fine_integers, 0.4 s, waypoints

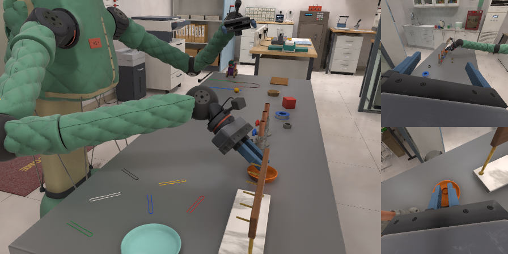R 925 -537 37, 80 -21 -56, -25 -97 0, 16. L 749 103 294, 29 -95 -7, -94 -27 -21, 110. Camera 950 -1197 387, -27 88 -38, 95 30 2
92462,-53674,3655,26587,-3414,14040,1602,74888,10253,29411,13957,-12906,15239,11000

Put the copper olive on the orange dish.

92535,-53580,2438,26590,-3414,14038,684,74891,10246,29408,13949,-12905,15256,11000
